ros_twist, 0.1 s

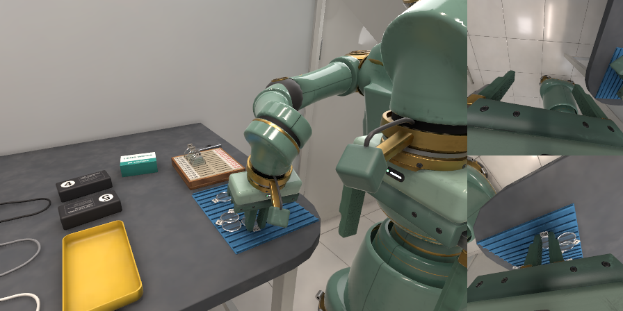R 572 41 21, 0 -31 -95, 100 -1 0, 13. L 531 282 136, 0 0 -100, 0 -100 0, 110. Camera 752 435 358, -30 -86 -42, -94 33 -1

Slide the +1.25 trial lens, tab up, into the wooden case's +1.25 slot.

right_twist: {linear: {x: 0.005, y: -0.050, z: 0.100}, angular: {x: 0.17, y: -0.03, z: -0.35}}
right_gripper: {position: 0.011}
left_twist: {linear: {x: 0.000, y: 0.000, z: 0.000}, angular: {x: 0.00, y: 0.00, z: 0.00}}
left_gripper: {position: 0.110}
